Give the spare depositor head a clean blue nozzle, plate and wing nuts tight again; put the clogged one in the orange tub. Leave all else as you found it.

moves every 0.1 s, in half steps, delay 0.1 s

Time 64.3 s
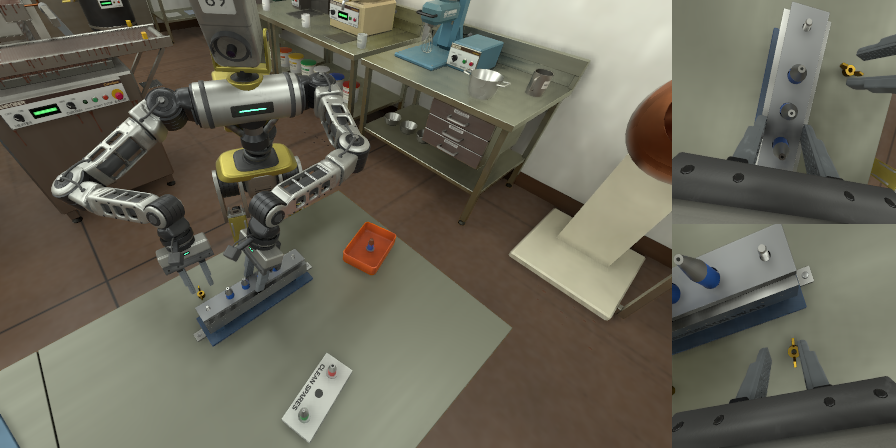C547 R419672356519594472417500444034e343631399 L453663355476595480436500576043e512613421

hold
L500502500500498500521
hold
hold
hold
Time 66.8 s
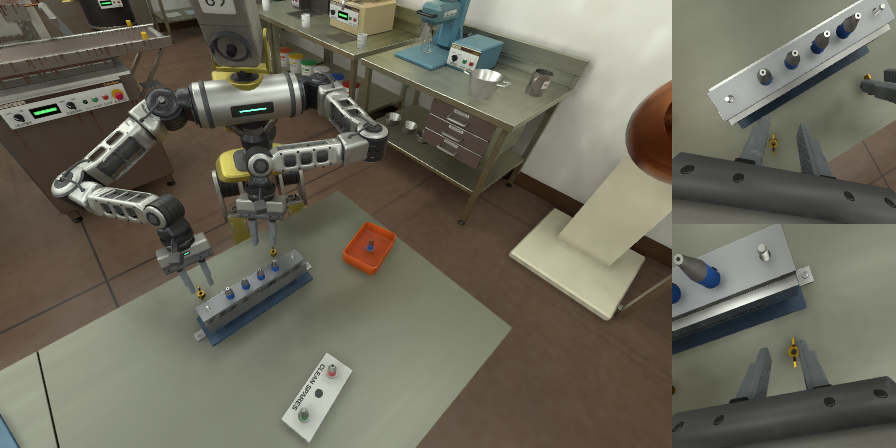C547 R419672356519594472417500444034e343631399 L457658380500594466400501502034e524607426

R494498500 L505552538500464500500
R492498500 L504548534500468500500
R490500500 L503540528498474500500
R490502500 L503530520498482500500
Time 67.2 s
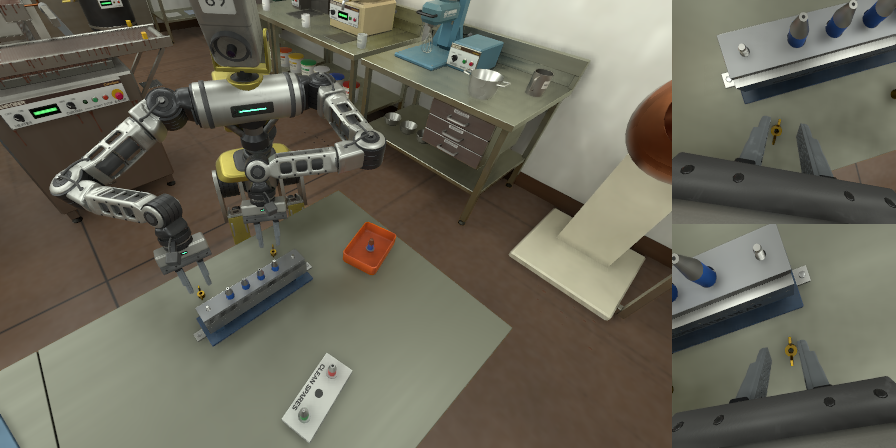C547 R418672356519594472417500444034e342630399 L458668388508594467403500477034e523613426

R492502500 L501518514500488500500
L501508506
R498500500
hold
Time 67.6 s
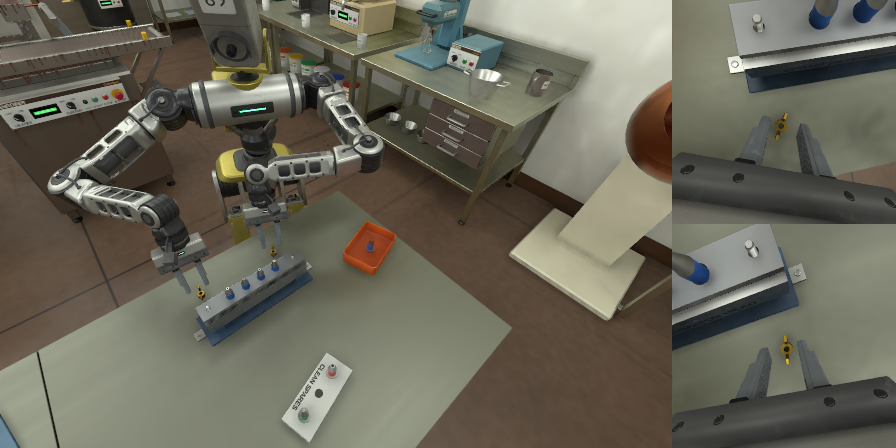C547 R417672356519594472417500444034e341630400 L458672391511594467405500470034e522616426

L500500500
R500502500
R500508500 L500508500
R500516500 L500516500
R500524500500498500500 L500524500
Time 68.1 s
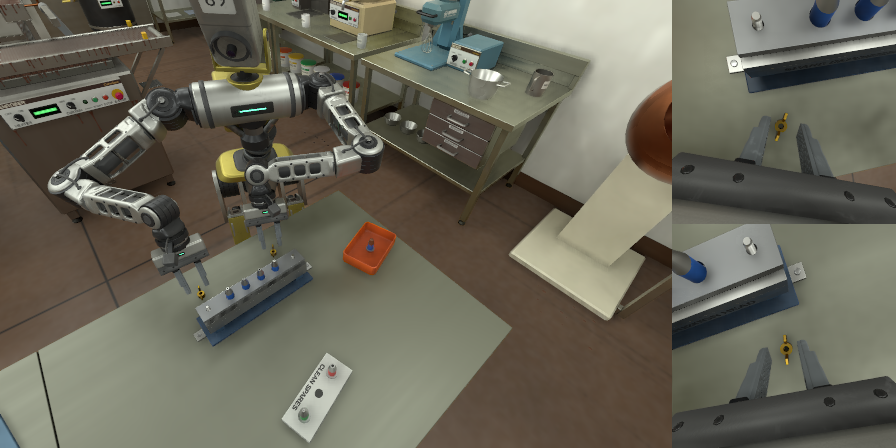C547 R416673356519594472417500444034e340630400 L458673391511594467405500470034e522616426

R500530500 L500530502
R500530500 L500530500
R502528500499500502500 L500528500500500502500
R500520500 L500520500
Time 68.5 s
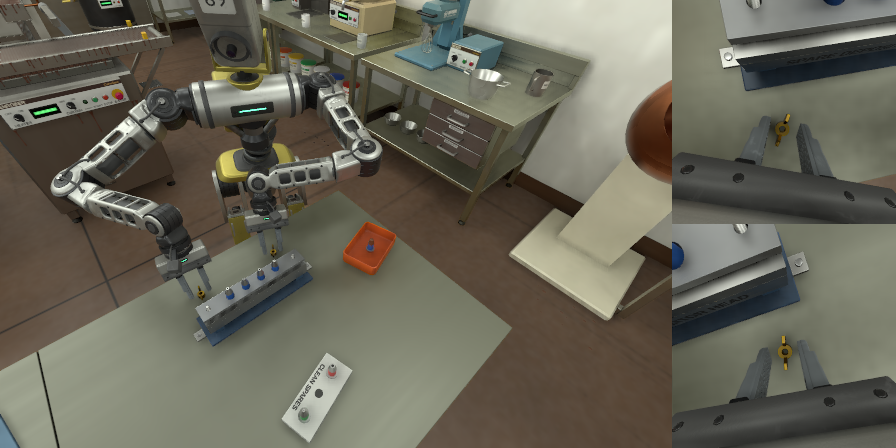C547 R416679356519594472417500444034e340632401 L458679391510594467405500470034e522619427

R500510500500500500500 L502512500
R500504498
hold
R500500500
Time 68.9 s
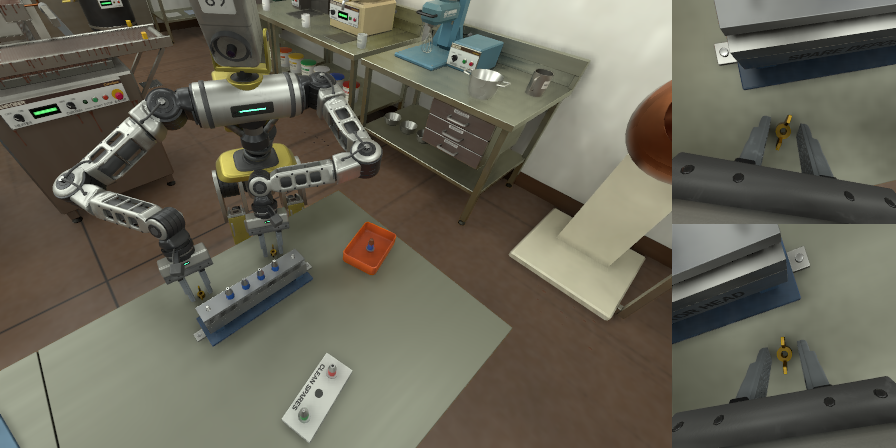C547 R417682355519594472417500443034e341633402 L459682391510594467405500470034e522621427

R500500500500500500475 L500500500500500500475
hold
hold
hold
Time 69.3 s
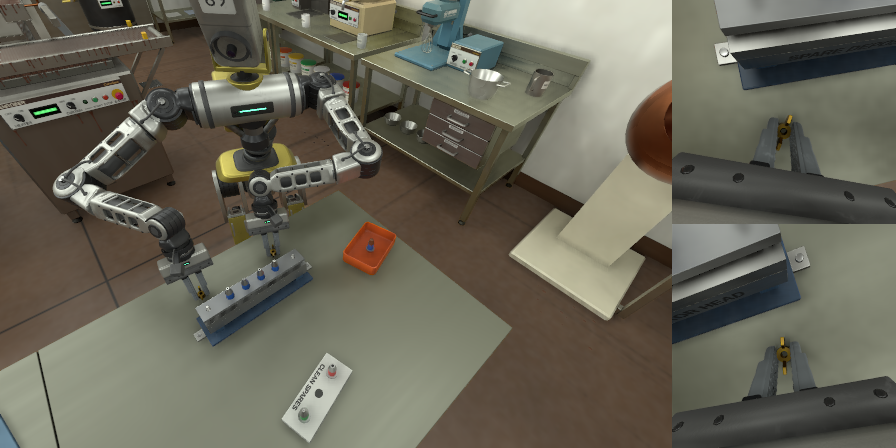C547 R417682355519594472418500443016e341633402 L459681391510594467405500470016e522621427

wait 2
R503488495500502500500 L503488497500504500500
R508472490500508500500 L506472492500506500500
R516450480500514500500 L515452484500510500500
R521432470500520500500 L521434478500516500500
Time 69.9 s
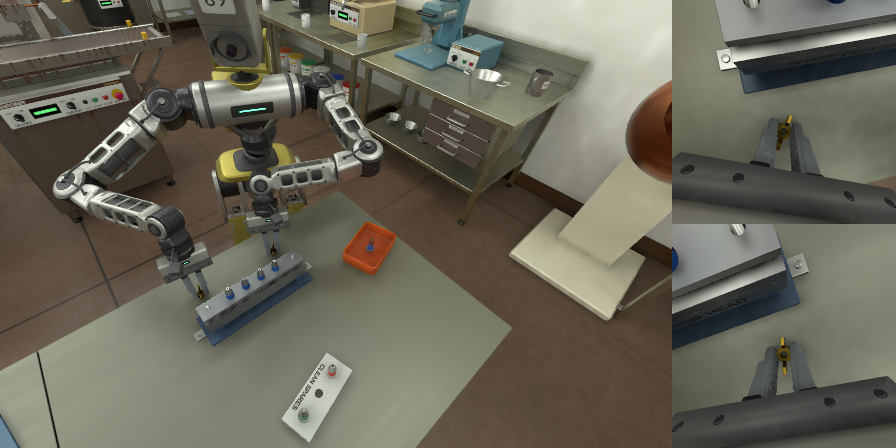C547 R417679354518594471416500446016e342633400 L459679390509594467404500472016e523619427

R529420460500528500500 L530420470500522500500
R534416454500534500500 L535416460500526500500
R537426450500536500500 L542428453500530500500
R537444450498536500500 L544446452500532500500
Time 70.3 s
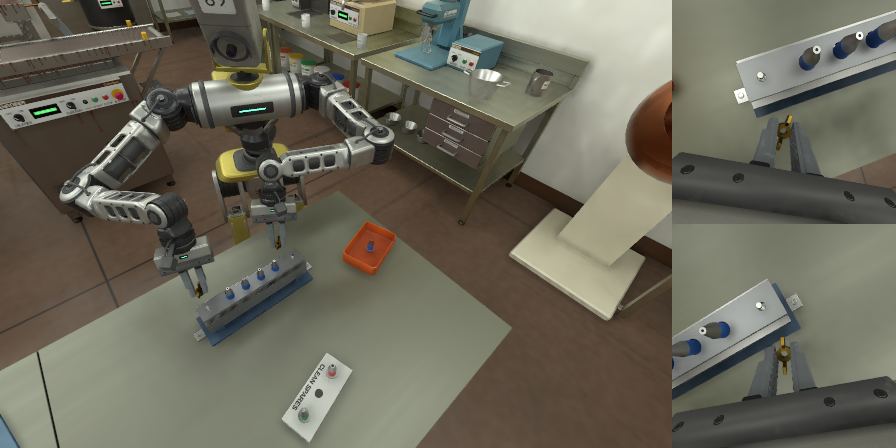C547 R423662346512594468407500464016e353630392 L465662383504594466401500488016e530610429

R533472457498530500500 L541470457500528500500
R525494467500522500500 L533492465500524500500
R514508480500514500500 L519506479500516498500
R506512490498508500500 L510510489
